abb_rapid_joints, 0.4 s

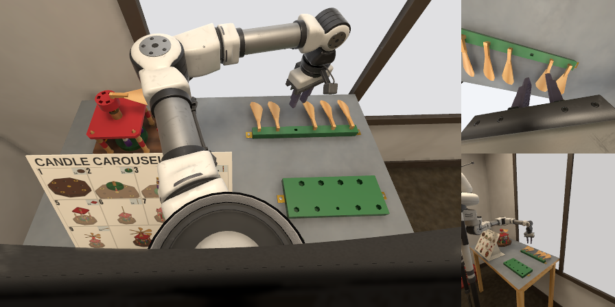R joints -24 93 91 101 89 90 74, 705 -224 155, 4 3 -100, -48 88 1, 30. Torso joints 663. Base. Head -2 60. Camera 237 -2 657, 50 -2 -87, -3 -100 0
MoveAbsJ [-23.9,93.3,90.6,101.3,89.3,89.8,74.3], vmax, fine, tool0;
g_MoveTo 29.9;
Set_torso [662.7];
Set_base [0.0,0.0,0.0];
Set_head [-1.9,60.0];

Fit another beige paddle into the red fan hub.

MoveAbsJ [-12.6,89.1,94.0,90.6,91.8,86.0,101.1], vmax, fine, tool0;
